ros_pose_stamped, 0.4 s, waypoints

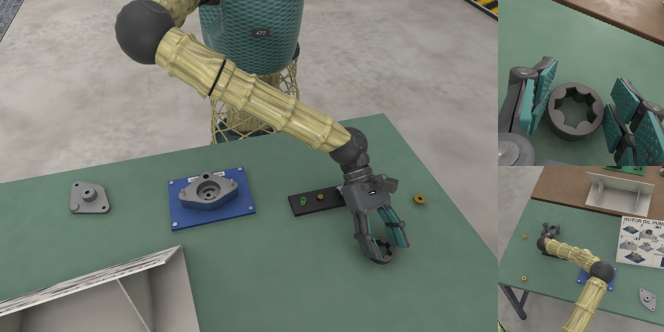R 922 177 38, 83 22 -52, 25 -97 0, 57. Camera 1170 -133 664, -63 5 -78, 11 99 -2
pose: {position: {x: 0.9218, y: 0.1767, z: 0.0377}, orientation: {x: -0.864, y: -0.111, z: -0.486, w: 0.063}}
gripper: {position: 0.0574}

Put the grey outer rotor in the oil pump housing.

pose: {position: {x: 0.9222, y: 0.1763, z: 0.0486}, orientation: {x: -0.864, y: -0.111, z: -0.486, w: 0.062}}
gripper: {position: 0.0483}
